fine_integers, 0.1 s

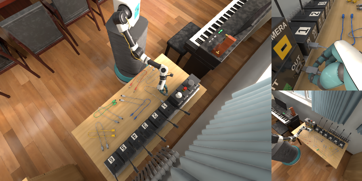R 607 -452 49, 66 -24 -71, -33 -94 0, 6, tips 16 31 124, 16 59 126, 7 45 63, -10 43 56, -22 42 51. Base. Camera 535 -929 1199, -16 31 -94, 89 45 0
60690,-45246,4936,27511,-4724,11305,586,1645,3134,12443,1559,5922,12579,668,4518,6273,-1011,4338,5569,-2190,4172,5056,0,0,0

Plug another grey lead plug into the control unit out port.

61159,-45570,5026,27596,-4322,11325,0,1749,4359,12116,1761,4695,12169,664,4525,6273,-1005,4300,5566,-2138,4146,5081,2,-2,0
